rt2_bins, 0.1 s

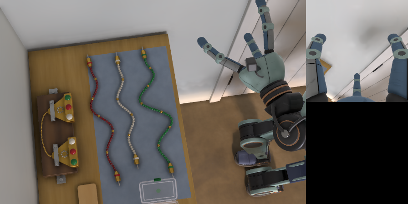R 287 -139 383, 31 -95 -8, -95 -31 -1, 142, tips 0 -82 147, 71 41 147, -71 41 147. Base. Camera 517 287 1299, -4 -29 -96, -99 10 1

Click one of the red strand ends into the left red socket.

0 128 128 128 128 128 128 0 128 128 128 128 128 128 128 128 128 135 140 128
